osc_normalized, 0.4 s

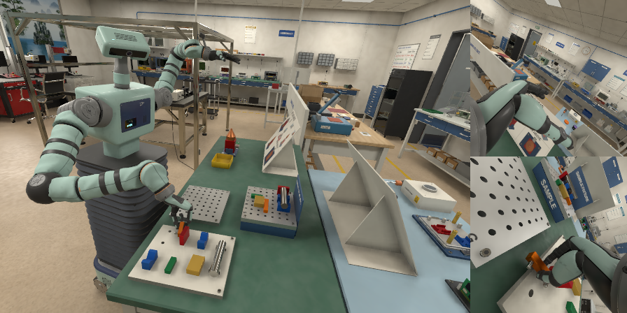R 530 -313 28, 9 -24 -97, 93 36 0, 4, tips 13 25 104, 14 47 106, 6 37 58. L 446 271 534, 88 -37 -28, -39 -92 0, 81, tips 13 10 103, 18 -89 104, 3 -89 105. Base. Camera 858 -808 548, -29 87 -41, 94 34 7

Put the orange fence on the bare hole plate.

[0.000, 0.000, 0.059, 0.000, 0.000, 0.000, 1.00, 0.000, 0.000, 0.000, 0.001, -0.007, -0.004, 0.000, 0.000, -0.020, 0.000, 0.000, 0.000, 0.000, 0.000, 0.000, -1.00, 0.000, 0.000, 0.000, 0.000, 0.000, 0.000, 0.000, 0.000, 0.000, 0.000, 0.000, 0.000]
